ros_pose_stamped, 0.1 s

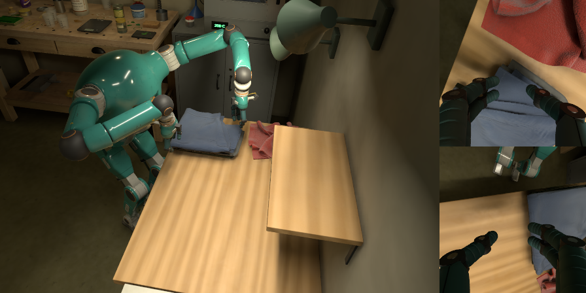R 413 -121 938, -12 28 -95, -32 90 30, 45, tips 0 -31 146, 12 30 147, -12 30 147. L 517 211 886, 0 -1 -100, 79 -61 1, 39, tips 0 29 145, 12 -28 147, -12 -28 147. Base. Camera 1090 -834 1783, -40 63 -66, 83 56 3
right_pose: {position: {x: 0.4134, y: -0.1209, z: 0.9385}, orientation: {x: 0.168, y: -0.974, z: -0.147, w: 0.035}}
right_gripper: {position: 0.0445}
right_thumb: {thumb_x: 0.0000, thumb_y: -0.0314, thumb_z: 0.1461}
right_index: {index_x: 0.0115, index_y: 0.0304, index_z: 0.1471}
right_middle: {middle_x: -0.0115, middle_y: 0.0302, middle_z: 0.1469}
left_pose: {position: {x: 0.5169, y: 0.2113, z: 0.8862}, orientation: {x: 0.897, y: 0.443, z: -0.003, w: 0.004}}
left_gripper: {position: 0.0395}
left_thumb: {thumb_x: 0.0000, thumb_y: 0.0287, thumb_z: 0.1454}
left_index: {index_x: 0.0115, index_y: -0.0277, index_z: 0.1469}
left_middle: {middle_x: -0.0115, middle_y: -0.0281, middle_z: 0.1470}
base: {forward: 0.0000, left: 0.0000, turn_left: 0.000}

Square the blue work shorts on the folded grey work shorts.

right_pose: {position: {x: 0.4132, y: -0.1208, z: 0.9385}, orientation: {x: 0.168, y: -0.974, z: -0.148, w: 0.035}}
right_thumb: {thumb_x: 0.0000, thumb_y: -0.0315, thumb_z: 0.1461}
right_index: {index_x: 0.0115, index_y: 0.0305, index_z: 0.1470}
right_middle: {middle_x: -0.0115, middle_y: 0.0303, middle_z: 0.1469}
left_pose: {position: {x: 0.5170, y: 0.2112, z: 0.8868}, orientation: {x: 0.898, y: 0.440, z: -0.002, w: 0.005}}
left_gripper: {position: 0.0397}
left_thumb: {thumb_x: 0.0000, thumb_y: 0.0290, thumb_z: 0.1455}
left_index: {index_x: 0.0115, index_y: -0.0276, index_z: 0.1469}
left_middle: {middle_x: -0.0115, middle_y: -0.0280, middle_z: 0.1471}
base: {forward: 0.0000, left: -0.0001, turn_left: 0.000}
